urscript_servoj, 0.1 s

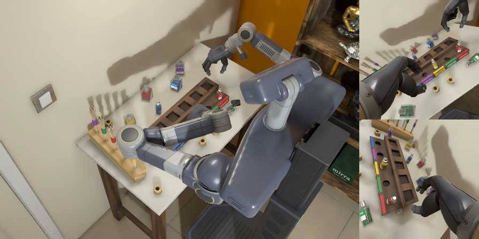R joints 79 71 -70 96 92 -79 -32, 459 -332 152, 0 0 -100, 71 70 0, 42, tips 14 18 124, 24 75 125, 6 75 125, -10 40 66, -22 40 59. L joints 6 88 -86 128 48 -100 110, 321 -61 176, 5 -21 -98, -98 17 -9, 37, tips 15 -21 124, 24 -73 125, 6 -73 126, -10 -40 66, -22 -39 60. Torso joints 532. Base. Camera -169 692 1382, 38 -47 -80, -77 -64 1
servoj([1.3777, 1.2435, -1.2252, 1.6734, 1.6110, -1.3843, -0.5660]) # right
rq_move(144) # right
set_thumb([0.014, 0.018, 0.124]) # right
set_index([0.024, 0.075, 0.125]) # right
set_middle([0.006, 0.075, 0.125]) # right
set_ring([-0.010, 0.040, 0.066]) # right
set_little([-0.022, 0.040, 0.059]) # right
servoj([0.0994, 1.5417, -1.4932, 2.2369, 0.8344, -1.7384, 1.9244]) # left
rq_move(156) # left
set_thumb([0.015, -0.021, 0.124]) # left
set_index([0.024, -0.073, 0.125]) # left
set_middle([0.006, -0.073, 0.126]) # left
set_ring([-0.010, -0.040, 0.066]) # left
set_little([-0.022, -0.039, 0.060]) # left
set_torso([0.532])
set_base([0.000, 0.000, 0.0000])

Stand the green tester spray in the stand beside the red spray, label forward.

servoj([1.4018, 1.2249, -1.2435, 1.6887, 1.5598, -1.3485, -0.5148]) # right
rq_move(145) # right
set_thumb([0.015, 0.018, 0.124]) # right
set_middle([0.006, 0.074, 0.125]) # right
servoj([-0.1143, 1.4897, -1.5815, 2.0568, 0.7202, -1.7502, 2.0452]) # left
set_index([0.024, -0.073, 0.126]) # left
set_middle([0.006, -0.073, 0.125]) # left
set_little([-0.021, -0.039, 0.060]) # left
